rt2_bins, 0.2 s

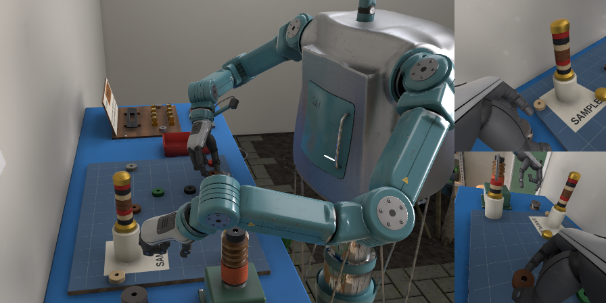R 371 -143 87, -25 34 -91, 81 59 0, 16, tips 15 24 124, 15 67 125, 7 44 71. L 585 183 114, -18 -39 -90, -92 40 0, 31, tips 15 -15 124, 15 -78 125, 6 -43 74. Base. Camera 784 952 696, -35 -84 -42, -93 38 1

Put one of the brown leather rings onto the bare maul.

0 136 160 147 129 128 128 251 128 128 128 128 128 128 128 128 127 138 138 124 128 128 128 172 128 128 128 128 128 128 128 128 128 128 128 128
